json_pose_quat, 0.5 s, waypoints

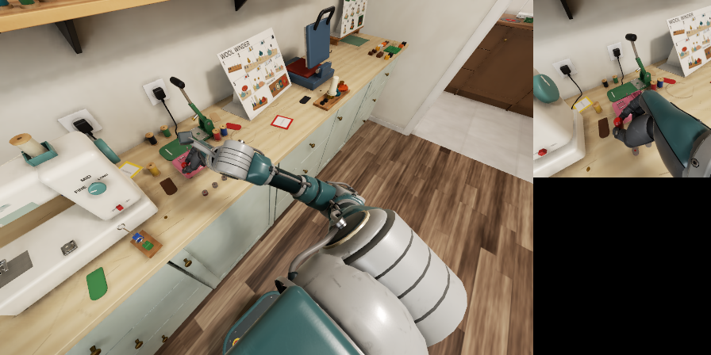R 532 -114 152, 42 61 -68, 83 -56 1, 5, tips 16 34 125, 16 62 125, 6 45 63, -11 43 56, -22 41 51. Base. Camera 109 -52 573, 45 -40 -80, -66 -75 0
{"arm": {"position": [0.532, -0.114, 0.152], "rotation": [0.185, -0.808, -0.430, -0.358], "gripper": 0.005, "thumb": [0.016, 0.034, 0.125], "index": [0.016, 0.062, 0.125], "middle": [0.006, 0.045, 0.063], "ring": [-0.011, 0.043, 0.056], "little": [-0.022, 0.041, 0.051]}, "base": [0.000, 0.000, 0.000]}

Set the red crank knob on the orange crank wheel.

{"arm": {"position": [0.532, -0.114, 0.153], "rotation": [0.185, -0.808, -0.430, -0.359], "gripper": 0.000, "thumb": [0.018, 0.049, 0.119], "index": [0.017, 0.049, 0.121], "ring": [-0.011, 0.043, 0.055], "little": [-0.021, 0.041, 0.051]}, "base": [0.020, -0.093, -0.051]}
